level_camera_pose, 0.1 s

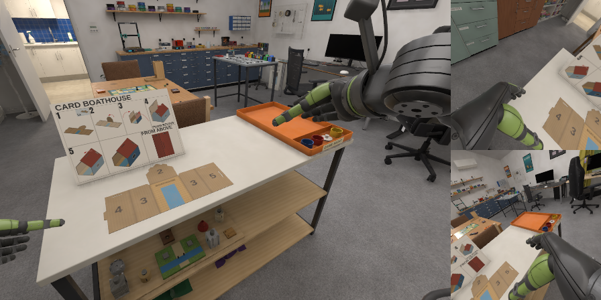R 133 151 394, -65 60 47, 59 1 81, 96, tips 15 -12 123, 21 106 124, 4 106 125, -13 107 122, -28 104 102. L -398 373 282, 36 63 69, 90 -43 -7, 96, tips 15 12 123, 21 -106 124, 4 -106 125, -13 -107 122, -28 -104 102. Base. Head -26 32. Camera 503, 0 52 85, 100 0 0
R533538348435560547559501581096t500500500i500500500m500500500r500500500l500500500 L400593320536563569590457493096t500500500i500500500m500500500r500500500l500500500 B500500500 E500500

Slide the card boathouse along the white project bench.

R533538349435560547559501581096 L401593321535563569590458493096 B534452497
